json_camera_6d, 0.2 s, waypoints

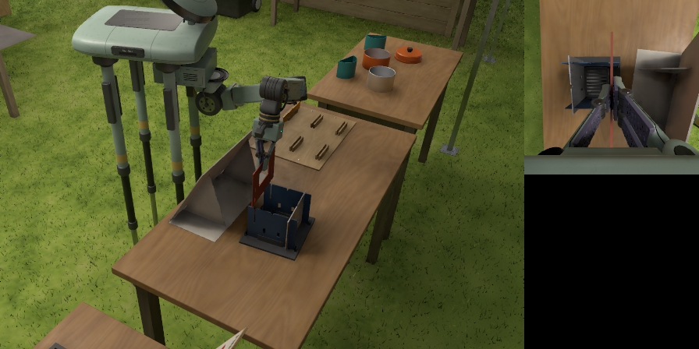R 2 -31 1569, -13 91 39, -92 -26 30, 3. Base. Camera 1183, 3 -80 -60
{"arm": {"position": [0.002, -0.031, 1.569], "rotation": [-0.370, 0.317, -0.873, -0.920, -0.255, 0.298], "gripper": 0.003}, "base": [0.000, 0.000, 0.000]}

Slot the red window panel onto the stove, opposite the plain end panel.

{"arm": {"position": [0.004, -0.022, 1.575], "rotation": [-0.365, 0.331, -0.870, -0.923, -0.249, 0.292], "gripper": 0.000}, "base": [0.000, 0.000, 0.000]}
